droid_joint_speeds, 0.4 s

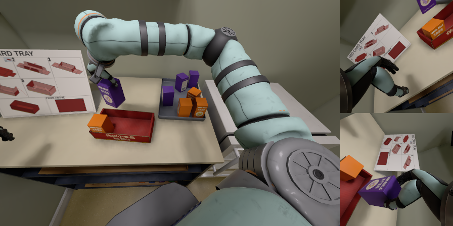R joints 105 47 -73 99 94 -89 63, 556 -37 238, 18 -26 -95, 81 59 -1, 52, tips 12 8 105, 18 72 105, 4 72 105. L joints 45 85 -26 121 98 -77 51, 477 290 162, 0 0 -100, -94 35 0, 49, tips 13 -9 104, 17 -71 105, 3 -70 105. Torso joints 232. Base. Head -30 43. Camera 137 -40 502, 53 -37 -76, -50 -86 7

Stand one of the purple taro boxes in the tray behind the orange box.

[-0.17, -0.17, 0.23, -0.27, 0.06, 0.37, -1.07, 0.54, 0.000, 0.000, 0.000, 0.000, 0.000, 0.000, 0.000, 0.000, 0.000, 0.00, 0.00, 0.00, 0.01, 0.00, 0.00, 0.01, 0.39, 0.000, 0.000, 0.000, 0.000, 0.000, 0.000, 0.000, 0.000, 0.000, 0.000, 0.000, 0.000, 0.000, 0.00, 0.00]
